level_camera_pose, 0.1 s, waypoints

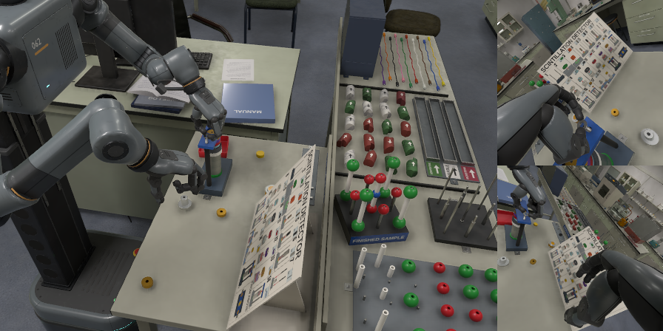R -143 639 648, 0 100 0, 87 0 49, 59, tips 16 9 124, 27 84 125, 6 84 125, -13 41 66. L -103 737 973, -3 100 -1, -83 -2 55, 4, tips 17 -30 108, 25 -58 109, 6 -44 65, -13 -42 58. Base. Camera 958, 1 66 75, 100 -2 0
R464660412500600500587500549059t500500500i500500500m500500500r500500500 L474684493497600499417498555004t500500500i500500500m500500500r500500500 B500500500

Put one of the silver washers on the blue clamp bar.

R464660412500600499588500548059t500499500 L474685493496600498417497555000t501496498i500504498r500501501 B501500500
